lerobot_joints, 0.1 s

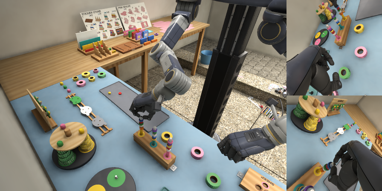R joints -19 64 -48 43 5 -110 109, 582 -8 943, 2 -3 -100, 38 -92 3, 3, tips 17 34 105, 18 59 107, 6 45 62, -10 42 56, -22 42 50. L joints 80 63 -84 90 89 -67 -45, 471 320 942, 1 -2 -100, -66 75 -2, 11, tips 18 -29 106, 17 -65 108, 7 -44 74, -10 -40 66, -22 -39 60. Torso joints 631. Base. Camera 907 356 1444, -53 -58 -62, -74 67 0
{"right_j1.pos": -18.8, "right_j2.pos": 64.0, "right_j3.pos": -48.0, "right_j4.pos": 42.7, "right_j5.pos": 5.4, "right_j6.pos": -110.2, "right_j7.pos": 108.7, "right_grip.pos": 3, "right_thumb_x.pos": 17.0, "right_thumb_y.pos": 33.7, "right_thumb_z.pos": 105.5, "right_index_x.pos": 18.5, "right_index_y.pos": 58.7, "right_index_z.pos": 107.5, "right_middle_x.pos": 6.4, "right_middle_y.pos": 44.6, "right_middle_z.pos": 62.2, "right_ring_x.pos": -10.2, "right_ring_y.pos": 42.2, "right_ring_z.pos": 56.3, "right_little_x.pos": -22.3, "right_little_y.pos": 42.0, "right_little_z.pos": 50.4, "left_j1.pos": 79.6, "left_j2.pos": 62.6, "left_j3.pos": -84.1, "left_j4.pos": 90.0, "left_j5.pos": 88.7, "left_j6.pos": -66.7, "left_j7.pos": -45.2, "left_grip.pos": 11, "left_thumb_x.pos": 17.9, "left_thumb_y.pos": -28.9, "left_thumb_z.pos": 106.2, "left_index_x.pos": 17.4, "left_index_y.pos": -65.4, "left_index_z.pos": 108.0, "left_middle_x.pos": 6.6, "left_middle_y.pos": -43.7, "left_middle_z.pos": 74.1, "left_ring_x.pos": -10.2, "left_ring_y.pos": -40.3, "left_ring_z.pos": 65.6, "left_little_x.pos": -21.7, "left_little_y.pos": -39.0, "left_little_z.pos": 59.9, "t1.pos": 630.5, "forward.pos": 0.0, "left.pos": 0.0, "turn_left.pos": 0.0}

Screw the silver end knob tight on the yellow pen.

{"right_j1.pos": -18.8, "right_j2.pos": 64.0, "right_j3.pos": -48.1, "right_j4.pos": 42.8, "right_j5.pos": 5.4, "right_j6.pos": -110.1, "right_j7.pos": 108.7, "right_grip.pos": 9, "right_thumb_x.pos": 17.0, "right_thumb_y.pos": 28.7, "right_thumb_z.pos": 105.5, "right_index_x.pos": 17.5, "right_index_y.pos": 62.7, "right_index_z.pos": 107.5, "right_middle_x.pos": 6.4, "right_middle_y.pos": 44.6, "right_middle_z.pos": 61.6, "right_ring_x.pos": -10.3, "right_ring_y.pos": 42.0, "right_ring_z.pos": 56.1, "right_little_x.pos": -22.0, "right_little_y.pos": 42.1, "right_little_z.pos": 49.8, "left_j1.pos": 79.6, "left_j2.pos": 62.6, "left_j3.pos": -84.0, "left_j4.pos": 90.0, "left_j5.pos": 88.7, "left_j6.pos": -66.7, "left_j7.pos": -45.2, "left_grip.pos": 11, "left_thumb_x.pos": 17.9, "left_thumb_y.pos": -28.9, "left_thumb_z.pos": 106.2, "left_index_x.pos": 18.0, "left_index_y.pos": -65.2, "left_index_z.pos": 107.7, "left_middle_x.pos": 6.6, "left_middle_y.pos": -43.9, "left_middle_z.pos": 73.6, "left_ring_x.pos": -10.3, "left_ring_y.pos": -40.3, "left_ring_z.pos": 65.7, "left_little_x.pos": -21.4, "left_little_y.pos": -39.0, "left_little_z.pos": 60.0, "t1.pos": 630.5, "forward.pos": 0.0, "left.pos": -0.1, "turn_left.pos": 0.0}
